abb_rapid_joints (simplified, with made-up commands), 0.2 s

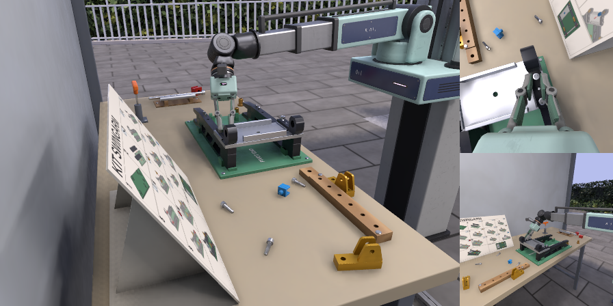R joints -3 87 103 103 37 -76 -78, 751 167 913, 16 60 -78, 96 -26 0, 15. Torso joints 642. Base. Camera 1010 989 1237, -28 -86 -43, -95 32 -3
MoveAbsJ [-2.6,86.6,103.2,103.2,37.4,-76.4,-77.8], v10, fine, tool0;
g_MoveTo 15.1;
Set_torso [641.5];
Set_base [0.0,0.0,0.0];

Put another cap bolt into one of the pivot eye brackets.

g_MoveTo 22.7;
Set_base [0.0,-0.1,0.0];
